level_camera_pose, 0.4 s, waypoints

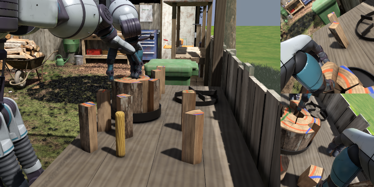R -71 229 1143, 0 100 0, 80 0 60, 89, tips 21 3 153, 30 112 155, 6 112 154. L -15 271 1473, 1 100 1, -6 1 -100, 43, tips 20 -26 153, 29 -92 154, 5 -87 155. Base. Camera 1344, 0 26 97, 100 1 0
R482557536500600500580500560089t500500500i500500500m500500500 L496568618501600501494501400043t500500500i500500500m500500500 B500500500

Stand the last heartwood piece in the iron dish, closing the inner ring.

L496571618501600501494501400028t503466490i500524494m501514495
